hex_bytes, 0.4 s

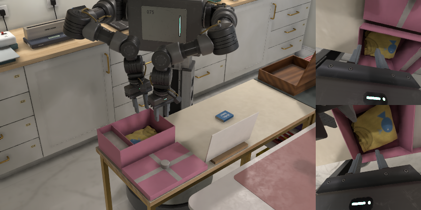R -79 906 1405, 13 99 -8, -82 7 -57, 40. L 8 909 1347, -1 99 11, -82 6 -57, 40. Base. Camera 1053, 0 54 84, 100 1 0

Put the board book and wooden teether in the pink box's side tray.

7FF82D7C17EA80E80DA2E7F77D97CD7F37FA815A2E800800800
